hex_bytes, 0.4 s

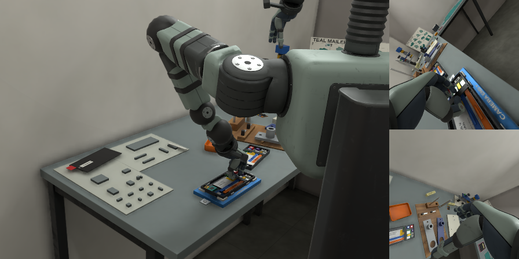R 265 216 1263, 0 100 0, -9 0 100, 81, tips 13 -10 103, 18 89 104, 3 90 105, -11 90 102. L 158 593 1073, 1 100 0, -60 0 -80, 3, tips 14 -28 90, 15 -50 92, 5 -36 62, -8 -33 55. Base. Camera 618, 2 38 92, 100 -5 0

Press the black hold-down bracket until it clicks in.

8008008008008008000008008008008008008008008008008008008007F082984B7997F07FFFFF7FD8137F47FC8117F5800800800800800800800800800
